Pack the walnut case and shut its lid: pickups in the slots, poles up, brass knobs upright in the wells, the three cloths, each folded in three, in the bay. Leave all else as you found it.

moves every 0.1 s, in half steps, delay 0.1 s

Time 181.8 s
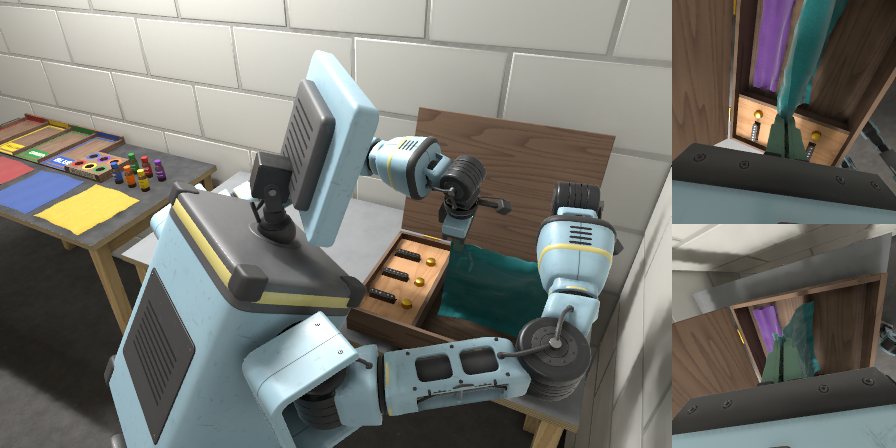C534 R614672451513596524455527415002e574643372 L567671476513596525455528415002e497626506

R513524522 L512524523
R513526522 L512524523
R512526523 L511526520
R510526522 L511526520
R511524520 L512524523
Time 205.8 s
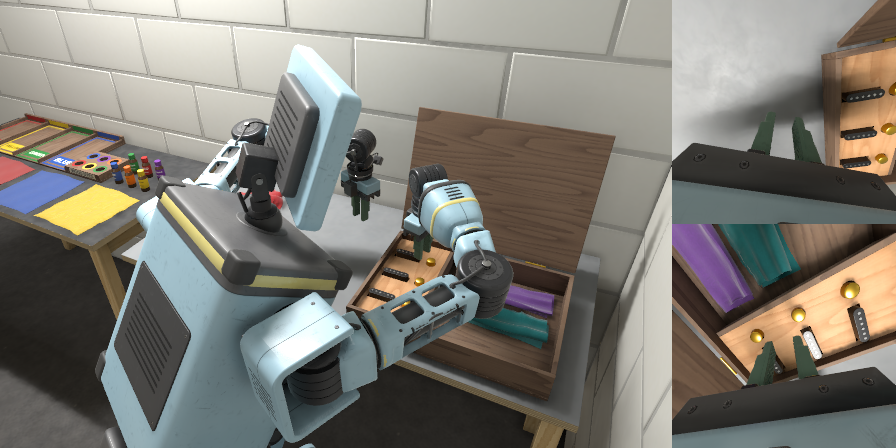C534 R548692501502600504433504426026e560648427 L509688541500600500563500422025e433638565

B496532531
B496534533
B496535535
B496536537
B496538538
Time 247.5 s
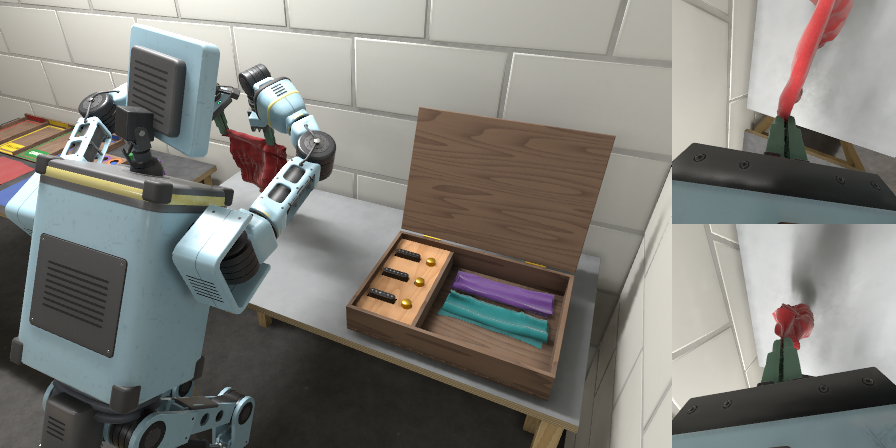C534 R449657595507597524473525407002e485633522 L408656617512597522454525415003e330625586

R499532492499500502500 L491532495499498502500
R498536487 L489534491
R496538483497500500500 L488538487
R491540477496500502500 L484540478496500502500
R488540471494502500500 L481540473
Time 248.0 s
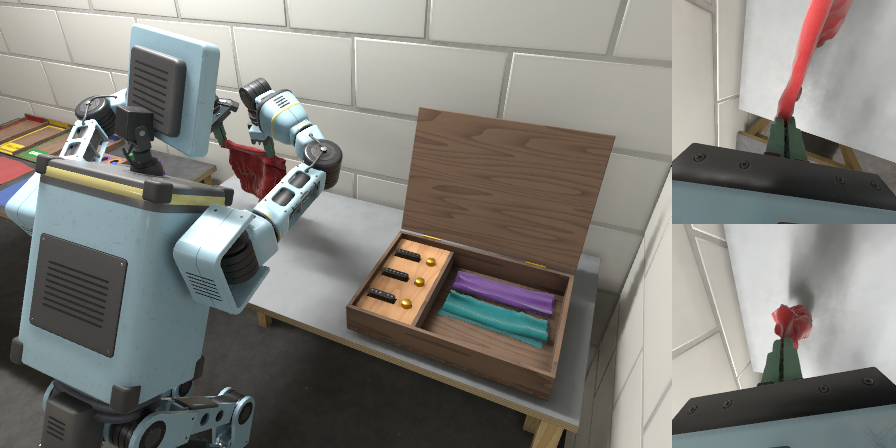C534 R448666591506597523473524407002e488638522 L406665614511597521454524414003e326627587

R486540467494502500500 L481540470496500502500
R485538466494500500500 L479540469495500503500
R486538464494500500500e516518490 L479538466
R486538464494500500500e516516490 L479538466496500505500
R485538463494500500500e511518494 L479538466496498505500e479512500
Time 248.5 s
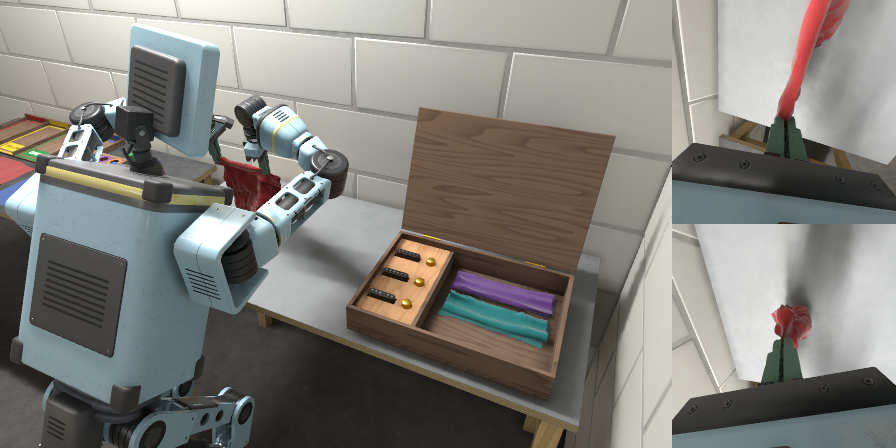C534 R443678582505598519473520406002e493644520 L400676604509598517453519414003e319633588

R485536463494500500500e511520494 L479538466495498503500
R483534464496502502500 L479534466496500502500
R485542463494502500500 L479540466496500505500
R486538464494500500500 L481538467496500505500
R486538464494500500500 L479538466
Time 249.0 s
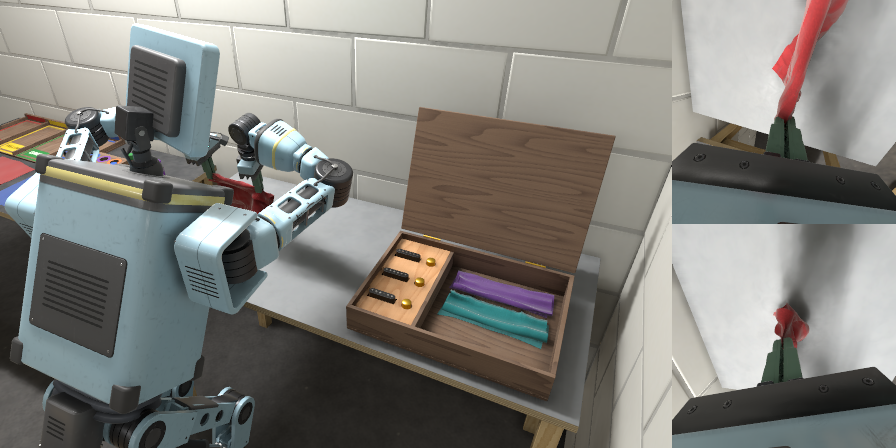C534 R438688573504599515472516405002e495650519 L395686595507599513453515413003e314636588

R483538464494500500500 L478538468496500502500
R483536464494500500500 L478538468495498503500
R485538463493500502500 L479538466496498505500
R485538463493500502500 L479538466496500505500
R485538463494500500500 L479536466495500503500
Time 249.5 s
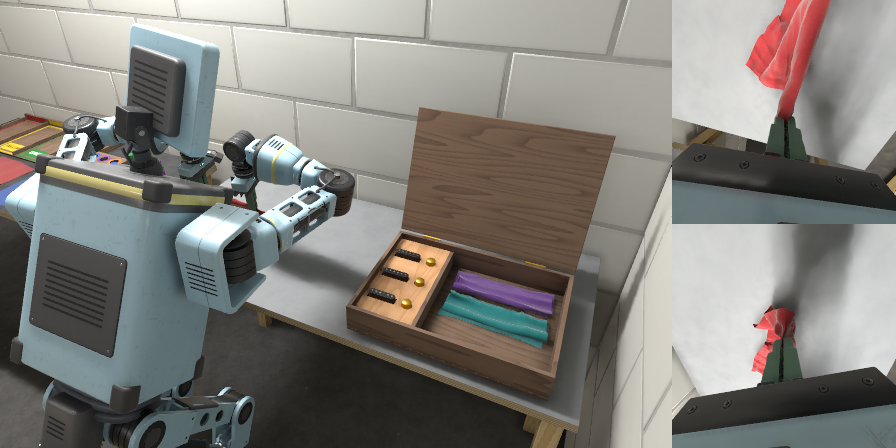C534 R433698563502599511472511405002e496657518 L390697586505599509453510412003e310641588

R483536464494500500500 L479536466
R485538466494502500500 L479538466497500503500e490510499
R486538464494502500500 L479538466496500505500
R485538463494500500500e498516499 L481536467496500505500
R483536464494500500500 L478538468496500505500
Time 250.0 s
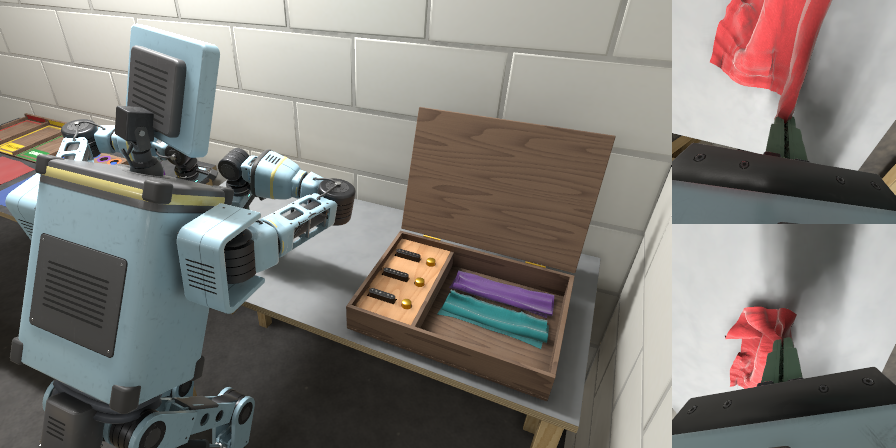C534 R428708554501600507472507404002e496663517 L385706576503600505453506412003e308645588

R482534463494500500500 L476536466
R482532460494500500500 L478532465496500502500
R484526460 L478526462495500503500
R483522461496500499500 L478520465
R485518466496500499500 L481516467
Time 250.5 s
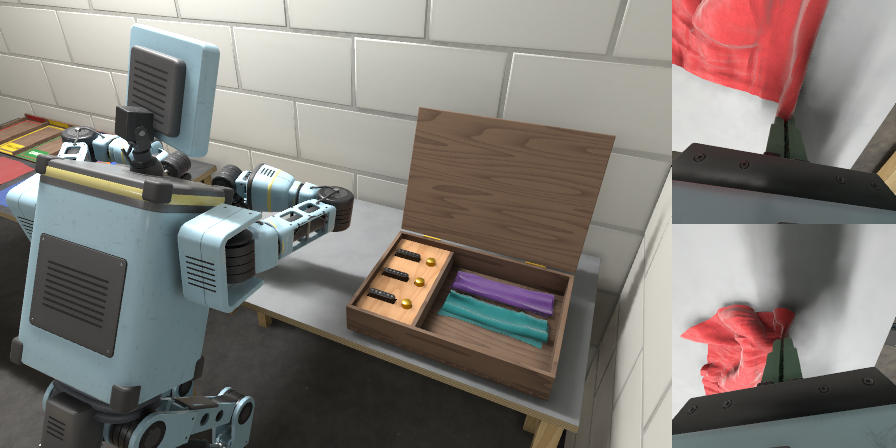C534 R422715544500600503472503404002e495668517 L380714566502600502453502412003e305650588

R487514470496500499500 L482514471497498503500
R490512472 L484512478
R491510477497500500500 L486510480
R494508482 L489508485500500503500
R496506486 L491506489e499496502
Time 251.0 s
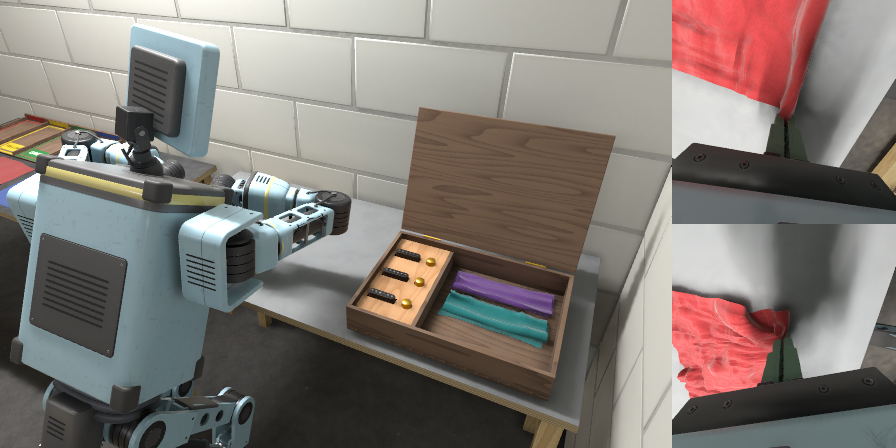C534 R419718538500600502472501404002e493671518 L376717560501600500453501412003e305652587

L494504495
hold
hold
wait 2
R500500497498500499510 L499500502499500502508
R498500496498500499520 L500500500499500502519
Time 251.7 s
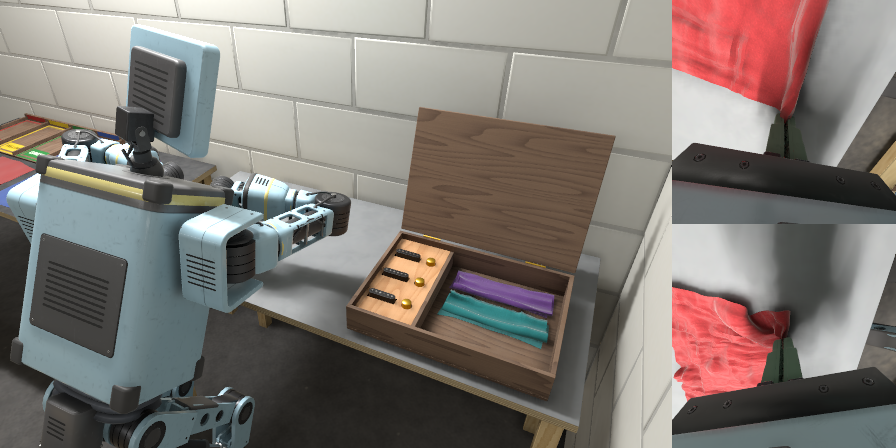C534 R418719537500600501472501404004e493671518 L376718559500600500453500412003e305651587

R496500499 L503500497
R496500499 L502500494
hold
hold
hold
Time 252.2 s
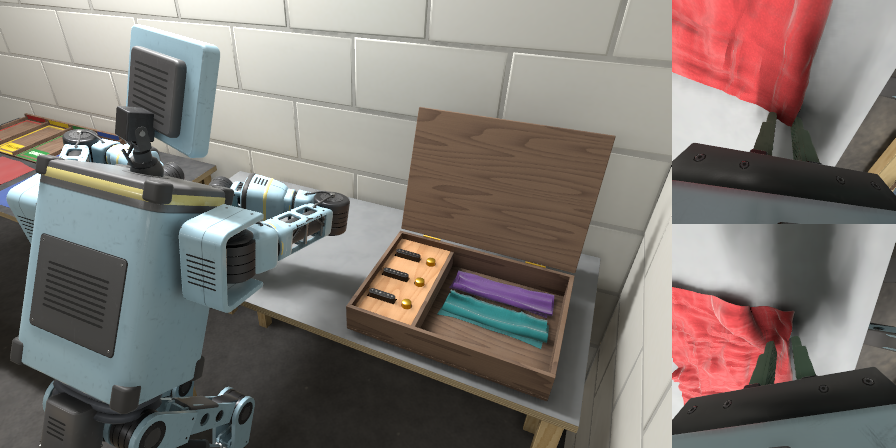C534 R418719536500600501472501404022e492671518 L376718558500600500453500412022e305651588

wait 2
R499492502 L500490500
R499482502 L502478501501500498503
R500470503 L502464501
R502462504500500500503 L503456503
R505456507 L514458512500502500500
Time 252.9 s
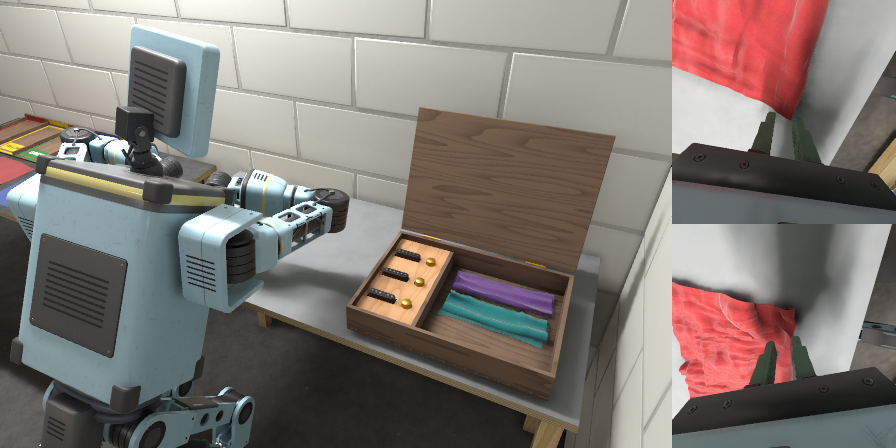C534 R418713537500600501472501404025e492668519 L376711558500600500453501412025e305648587

R511458509500504500500 L524466524500504500500
R523470520500510500500 L535478536500508500500e526480504
R536486529499514502500 L541490544500508500503e529488507
R543494532499518502500e530492478 L546496548502508501500
R545498534500520500503 L546498548502510501500
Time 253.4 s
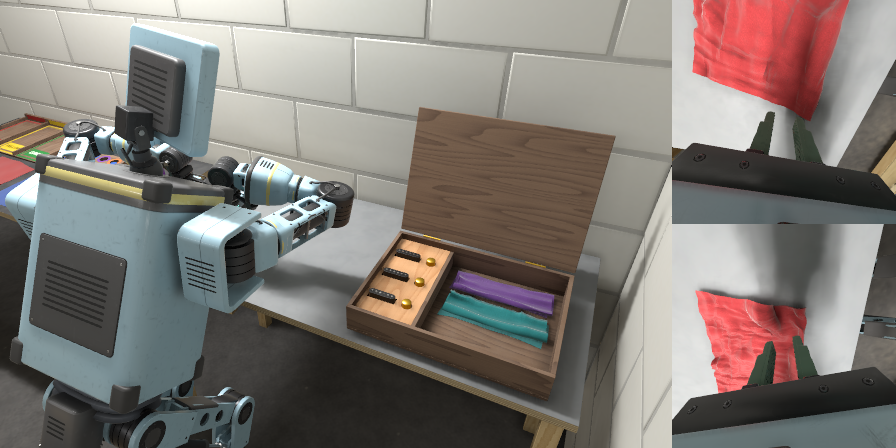C534 R425706542499600500462500407025e497664516 L386706568500600500448500415028e312644589

R545496537501518498500 L546494548501510498500
R545500534500518500503 L544498547500508500500
R546498535500520500500 L546496548500508500500
R546498535500520500500 L547496546500510500503
R544502535500518500500 L546500545500508500500
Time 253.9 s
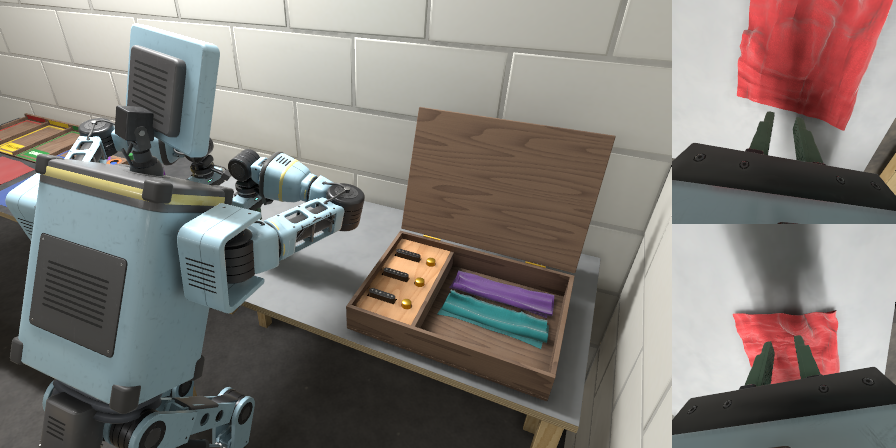C534 R438706552500600500446500416029e502663511 L399704581500600500440500420031e322645590

R541508533500516500500 L543506545501508498500
R536516529500512500500 L540516540501506498500
R529520525500510500500 L533520532500504500500
R521518518500508500500 L524518524500504500500
R515514513 L515514516
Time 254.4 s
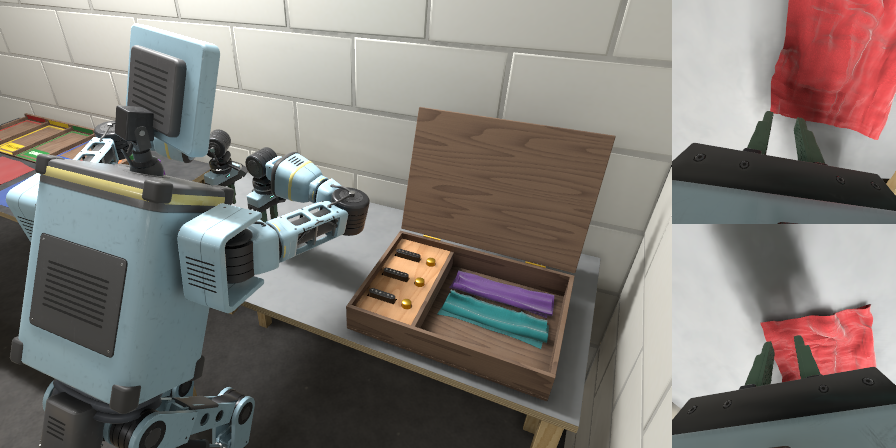C534 R447710559499600500437499422029e504665509 L409708590500600500436500423031e331648591

L508508507
L503502503
hold
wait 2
R502508501 L497508497500498500500
R503518503500498500503 L494518495500496500500
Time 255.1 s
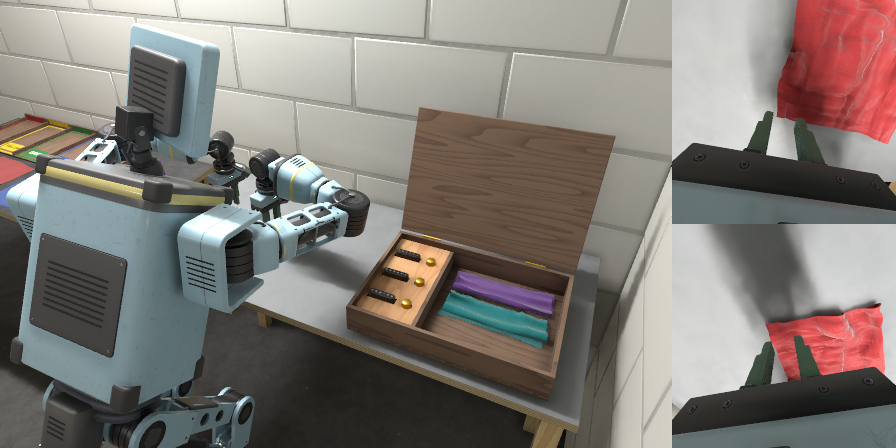C534 R448711560500600500437500423029e504665508 L410709591500600500436500423031e332648591

R502528504 L492528493500496500500e494506500
R502532504501496498500 L490532494500496500500
R502534504 L491534495
R502532501e498510499 L497534497500498500500
R500528500e503504497 L500530500
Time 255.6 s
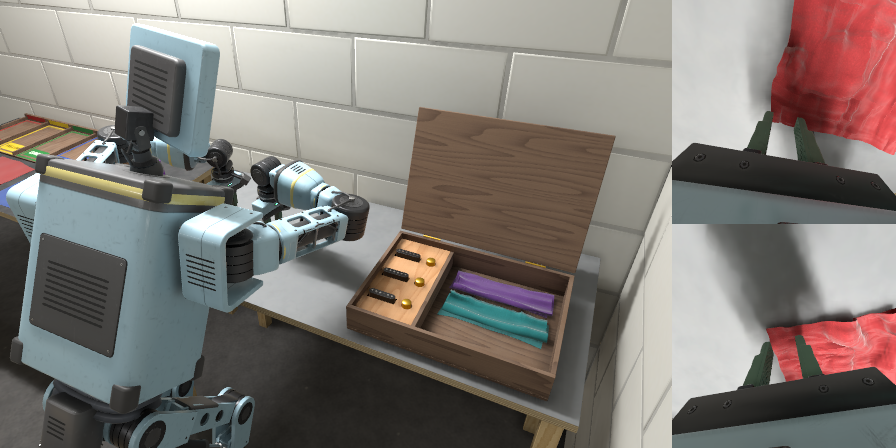C534 R448719561500600500438500421032e504669508 L408717590500600500438500421031e331652591

R500522500e498510499 L500524500
R500512500e498508499 L498514499
R500504500
hold
hold
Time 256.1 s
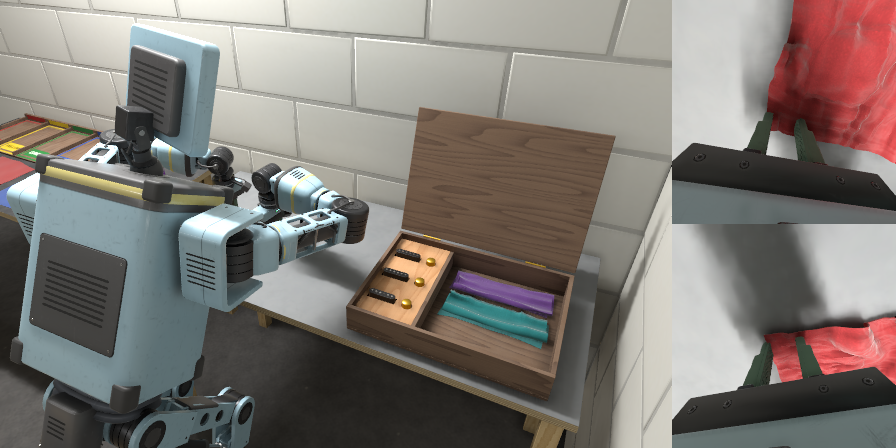C534 R448723560500600500438501421032e504670508 L408721590500600500439500421031e331653591

R500502500 L500502500
R500504500 L500504500
R500506500 L500508500
R500506500 L502508501
R500506500 L500508500
R500508500 L500508500
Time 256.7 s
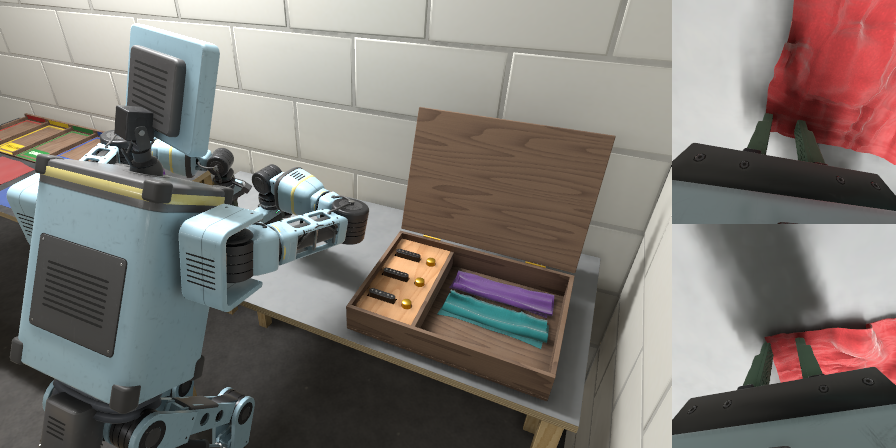C534 R448723560500600500438501421032e504671507 L408722590500600500439501421031e331654591

hold
hold
R500508500500500500495 L500508500500500500496
hold
R500506500
hold
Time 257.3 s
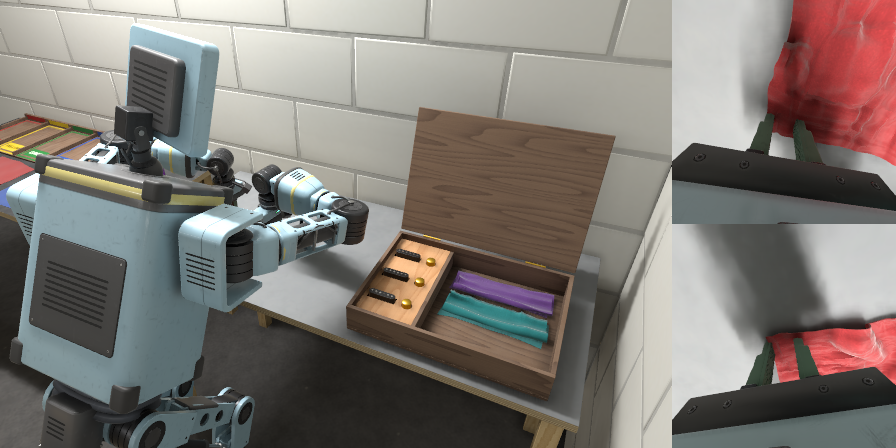C534 R448724560500600500438500421027e504671507 L408722590500600501439501421027e331654591

R502506501500500500496 L500508500500500500496
hold
hold
hold
R502508501500500500495 L500506500500500500496
hold
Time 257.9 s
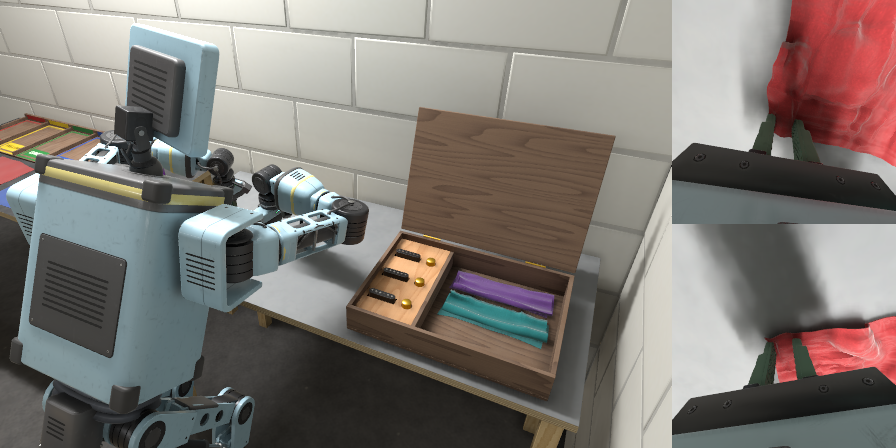C534 R448723560500600500439500421019e504671507 L408722590500600501439501421019e331654591

R500506500 L502508501
hold
R502506501500500500496 L500508500500500500495
hold
hold
hold
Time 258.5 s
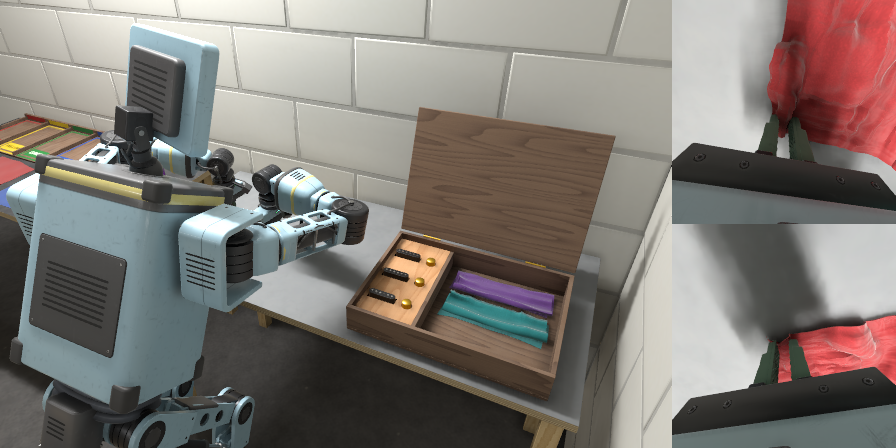C534 R448723560500600500439500421015e504671507 L408722590500600501439501421014e331654591

R503508500498500499496 L500508500500500500497
hold
R500506500
hold
R502506501500500500497 L499506502499500502497
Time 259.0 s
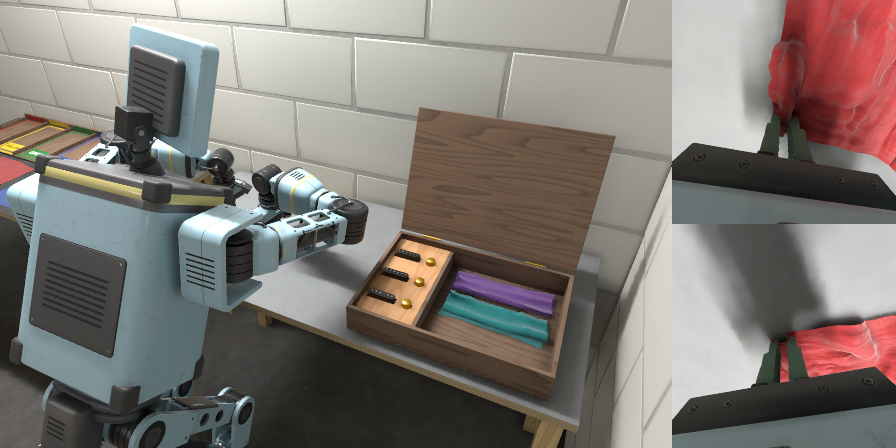C534 R448724560500600500439500421011e504671508 L408722589500600501439501421012e331654591

L499508502499500502497
L500508500500500500500
hold
R501506498500500500497 L499508502500500500497
hold
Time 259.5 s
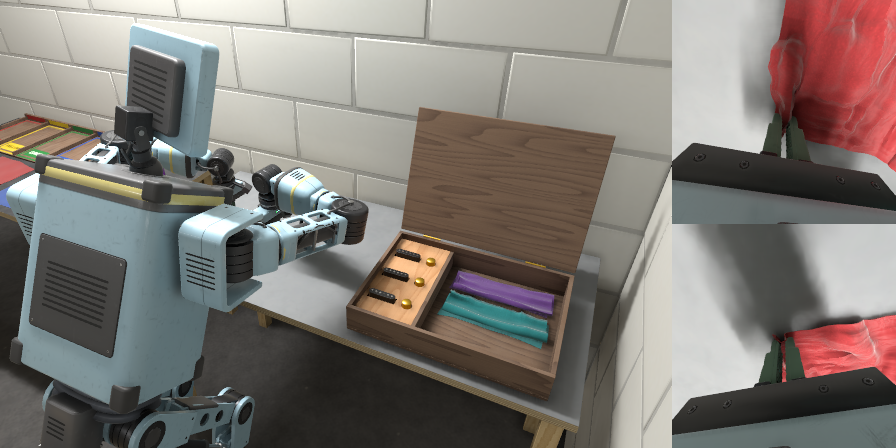C534 R448723560500600500439500421002e504671508 L408722590500600501439501421003e331654591

R503508500500500500505 L499508502500500500504
hold
R500506500498500499495 L499508502499500502495
hold
hold
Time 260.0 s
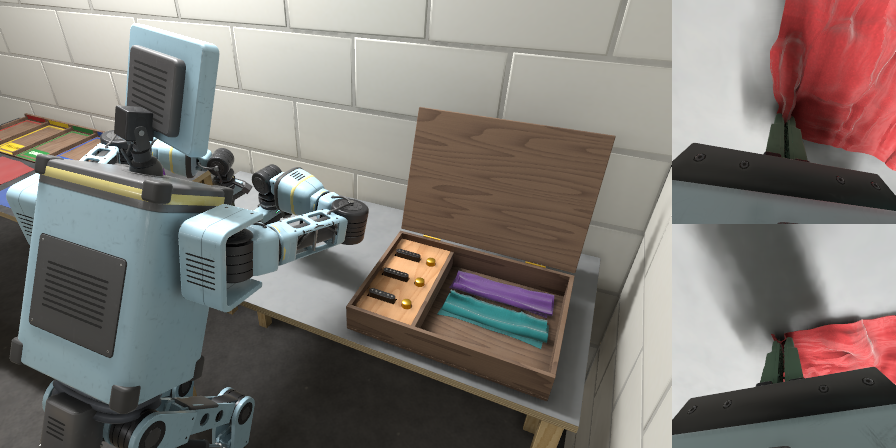C534 R448724561501600500439500421002e504671508 L408722590500600501439500421002e332654591

L498508499500500500500
hold
R501508498
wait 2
R501502498 L497502500
R501494498 L498494499499498502500
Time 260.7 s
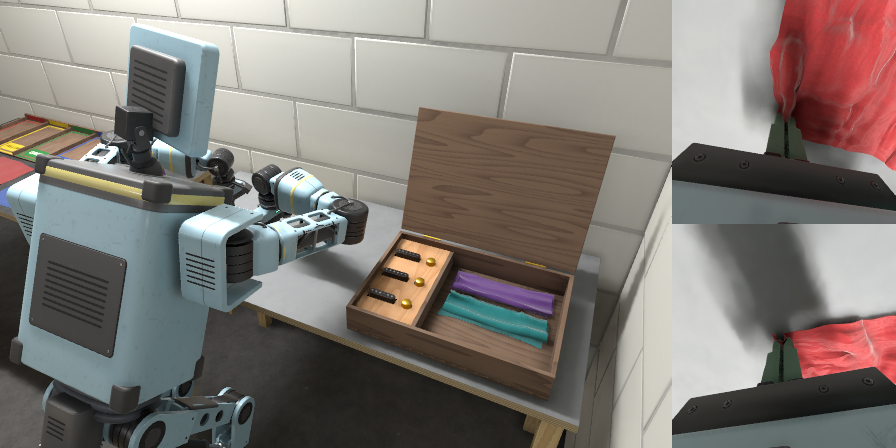C534 R448723560501600500439500421002e504671508 L408722590500600501439501421002e331654591

R501484498500498500500 L498484499
R501474498502496501500 L498476499500496500500
R500468497502496501500 L498468496
R501462496500496500500 L500464494500496500500
R504456495501496498500 L500460494501496498500
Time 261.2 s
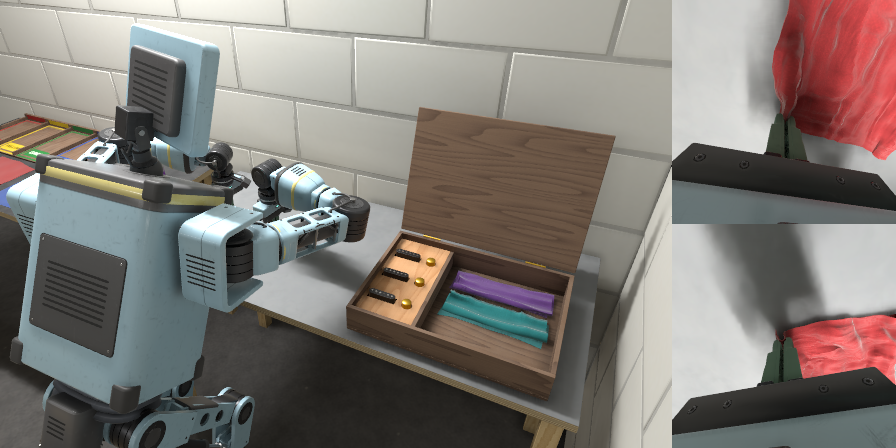C534 R449716560500600501441500419002e505668507 L407716589500600500441500419002e331651591

R504452495501496498500 L499454492501496498500
R504446495501494498500 L501446490501496498500
R505442494501494498500 L501442490501494498500
R505440494503496497500 L502442489504494498500
R505438494504496498500e508458497 L501442487504496498500
